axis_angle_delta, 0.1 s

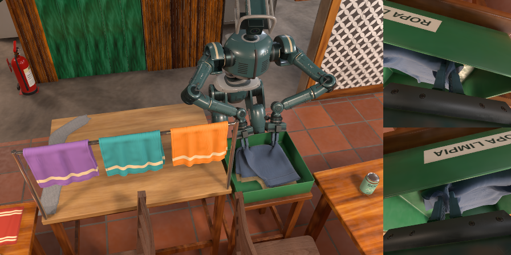R 447 -119 775, 50 11 -86, -6 99 9, 10. L 443 55 775, 49 -12 -86, 6 99 -10, 9. Base. Camera 1704 -739 2242, -70 17 -69, 22 97 1

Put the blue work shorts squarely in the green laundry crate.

right position: 0.0 0.0 -0.4; rotation: -0.38 0.88 -0.30 1.7; gripper: 0.6
left position: 0.0 0.0 -0.4; rotation: 0.25 0.97 0.00 1.8; gripper: 0.5
base: 0.0 0.0 0.0
